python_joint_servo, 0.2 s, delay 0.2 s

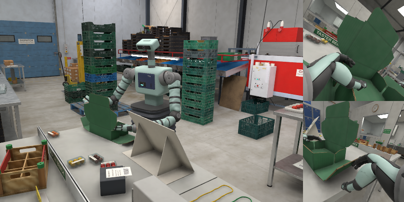R joints 13 28 6 92 99 -78 8, 480 -251 61, -1 64 -77, 93 29 23, 54, tips 13 6 104, 17 73 106, 3 73 105. L joints 15 19 -14 82 120 -38 2, 514 99 75, 10 -99 -11, -99 -9 -11, 57, tips 16 -6 105, 18 -74 105, 5 -75 105. Torso joints 320. Base. Camera 1588 1293 655, -75 -62 -24, -64 77 1
right.servo_j([0.228, 0.490, 0.112, 1.605, 1.723, -1.356, 0.131])
right.gripper.move(0.054)
right.move_thumb(0.013, 0.006, 0.104)
right.move_index(0.017, 0.073, 0.106)
right.move_middle(0.003, 0.073, 0.105)
left.servo_j([0.262, 0.340, -0.243, 1.438, 2.094, -0.659, 0.031])
left.gripper.move(0.057)
left.move_thumb(0.016, -0.006, 0.105)
left.move_index(0.018, -0.074, 0.105)
left.move_middle(0.005, -0.075, 0.105)
torso.move(0.320)
base.move(0.000, 0.000, 0.000)

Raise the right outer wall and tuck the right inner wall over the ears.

right.servo_j([0.323, 0.499, 0.099, 1.525, 1.921, -1.473, -0.129])
right.move_index(0.018, 0.073, 0.106)
left.servo_j([0.263, 0.329, -0.234, 1.417, 2.111, -0.674, 0.016])
left.move_thumb(0.013, -0.005, 0.105)
left.move_middle(0.003, -0.075, 0.105)
